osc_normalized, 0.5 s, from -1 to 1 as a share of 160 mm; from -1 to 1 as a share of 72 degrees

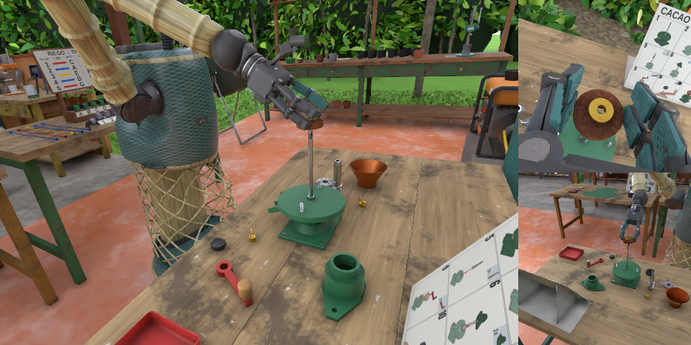R 863 -195 300, 80 18 -57, 22 -98 -1, 57. Base. Camera 1207 -730 453, -63 66 -41, 74 66 -8

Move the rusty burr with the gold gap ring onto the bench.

[0.066, -0.393, -0.124, 0.000, 0.000, 0.000, 0.16, 0.000, 0.000, 0.000]
